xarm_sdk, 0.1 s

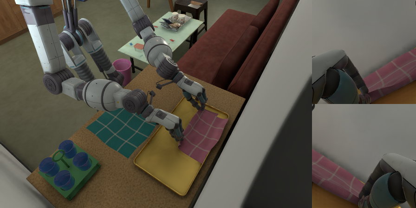R 769 -341 43, 50 -7 -86, 86 -11 51, 0, tips 18 50 154, 25 66 155, 9 56 78. L 796 -137 45, 50 -7 -86, -86 11 -51, 0, tips 22 -48 151, 25 -67 152, 9 -56 79. Base. Camera 898 -771 811, -31 56 -77, 89 46 -2
right.set_servo_cartesian([768.8, -340.6, 42.9, 149.6, 0.2, 82.8])
right.set_gripper_position(0)
right.move_thumb(18.2, 50.0, 153.8)
right.move_index(25.1, 65.7, 155.3)
right.move_middle(8.7, 56.3, 78.3)
left.set_servo_cartesian([796.3, -137.2, 45.0, -149.6, 0.0, -97.3])
left.set_gripper_position(0)
left.move_thumb(22.2, -47.8, 150.9)
left.move_index(25.1, -67.0, 152.3)
left.move_middle(8.6, -55.6, 79.0)
base.move(0.0, 0.0, 0.0)

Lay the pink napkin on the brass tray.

right.set_servo_cartesian([762.1, -339.5, 35.8, 149.7, 0.2, 82.8])
right.set_gripper_position(1)
right.move_thumb(23.2, 67.3, 148.2)
right.move_index(27.8, 48.8, 148.9)
right.move_middle(8.7, 56.3, 78.2)
left.set_servo_cartesian([789.7, -136.2, 37.9, -149.7, 0.0, -97.3])
left.move_thumb(23.2, -54.7, 148.7)
left.move_index(26.0, -61.7, 150.4)
left.move_middle(8.6, -55.6, 78.9)
base.move(-0.2, 0.0, 0.0)
